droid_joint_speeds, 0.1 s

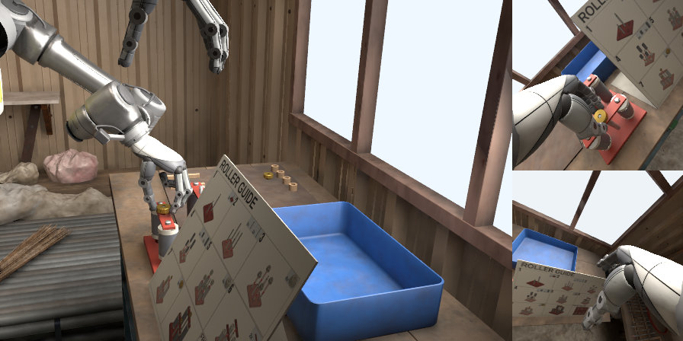R joints 67 82 -29 98 -100 91 -147, 596 -373 470, 0 0 -100, 100 -7 0, 104, tips 9 -10 133, 25 112 135, 7 113 135, -11 113 131. L joints 53 18 -72 117 20 -104 91, 525 -73 124, -1 -2 -100, -100 4 1, 26, tips 15 -28 135, 26 -70 136, 7 -70 136, -10 -44 71. Torso joints 783. Base. Camera 715 -1089 569, 0 94 -33, 100 1 4

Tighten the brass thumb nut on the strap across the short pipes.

[0.01, -0.01, 0.00, 0.00, -0.01, 0.01, 0.01, 0.00, 0.000, 0.000, 0.000, 0.000, 0.000, 0.000, 0.000, 0.000, 0.000, 0.000, 0.000, 0.000, -0.01, -0.03, 0.01, -0.02, -0.01, -0.06, 0.06, 0.91, 0.001, -0.034, -0.016, -0.004, -0.005, -0.014, 0.000, 0.000, -0.010, 0.000, 0.000, 0.000, -0.001, 0.000, 0.000, 0.00]
